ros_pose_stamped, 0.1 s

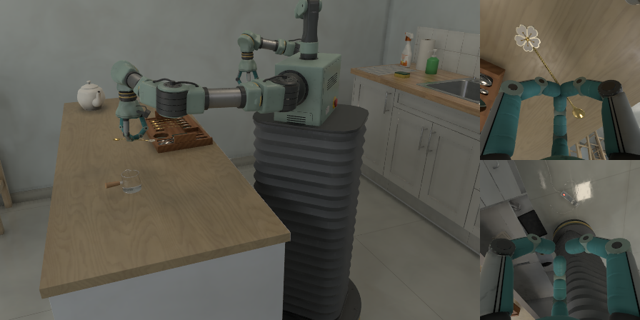R 450 -408 1085, -1 0 -100, -100 0 1, 17, tips 0 -16 133, 14 8 133, -15 8 132. L 548 386 1072, 1 2 -100, -32 95 1, 0, tips 0 8 133, 6 -4 133, -7 -4 133. Base. Camera -385 1449 1598, 39 -82 -41, -91 -43 -1
right_pose: {position: {x: 0.4501, y: -0.4075, z: 1.0847}, orientation: {x: 0.708, y: -0.706, z: -0.001, w: 0.004}}
right_gripper: {position: 0.0168}
right_thumb: {thumb_x: 0.0000, thumb_y: -0.0160, thumb_z: 0.1328}
right_index: {index_x: 0.0144, index_y: 0.0081, index_z: 0.1329}
right_middle: {middle_x: -0.0145, middle_y: 0.0080, middle_z: 0.1324}
left_pose: {position: {x: 0.5478, y: 0.3856, z: 1.0724}, orientation: {x: -0.164, y: 0.986, z: 0.007, w: 0.006}}
left_gripper: {position: 0.0000}
left_thumb: {thumb_x: 0.0000, thumb_y: 0.0083, thumb_z: 0.1325}
left_index: {index_x: 0.0064, index_y: -0.0036, index_z: 0.1327}
left_middle: {middle_x: -0.0071, middle_y: -0.0041, middle_z: 0.1327}
base: {forward: 0.0000, left: 0.0000, turn_left: 0.000}

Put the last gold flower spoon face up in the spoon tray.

right_pose: {position: {x: 0.4500, y: -0.4074, z: 1.0847}, orientation: {x: 0.708, y: -0.706, z: -0.001, w: 0.003}}
right_gripper: {position: 0.0172}
right_thumb: {thumb_x: 0.0000, thumb_y: -0.0159, thumb_z: 0.1328}
right_index: {index_x: 0.0142, index_y: 0.0081, index_z: 0.1326}
right_middle: {middle_x: -0.0139, middle_y: 0.0080, middle_z: 0.1327}
left_pose: {position: {x: 0.5792, y: 0.3125, z: 1.0720}, orientation: {x: -0.224, y: 0.975, z: 0.004, w: 0.010}}
left_thumb: {thumb_x: 0.0000, thumb_y: 0.0050, thumb_z: 0.1305}
left_index: {index_x: 0.0020, index_y: -0.0009, index_z: 0.1295}
left_middle: {middle_x: -0.0028, middle_y: -0.0011, middle_z: 0.1296}
base: {forward: 0.0001, left: 0.0001, turn_left: 0.000}
